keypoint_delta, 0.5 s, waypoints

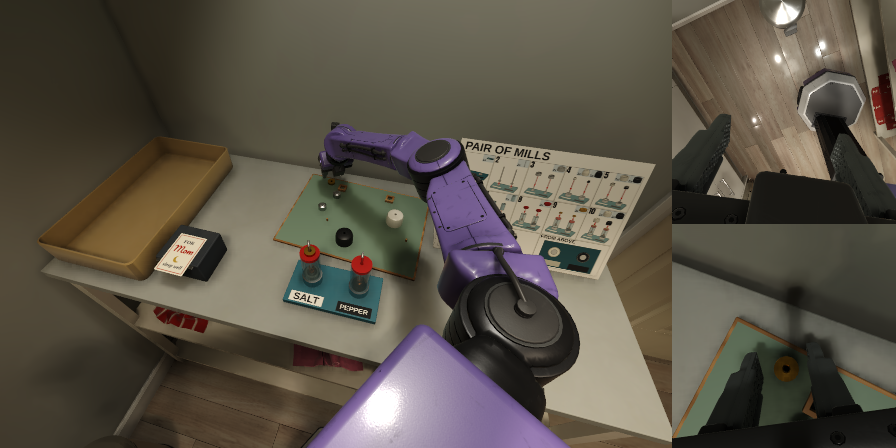R -15 627 763, -14 87 48, 96 0 29, 41. L -531 224 -147, 0 100 0, 73 0 69, 94. Base. Head -43 50. Camera 682, 0 76 65, 100 0 0

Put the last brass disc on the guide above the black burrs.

R499528498 L500500500 B500500500
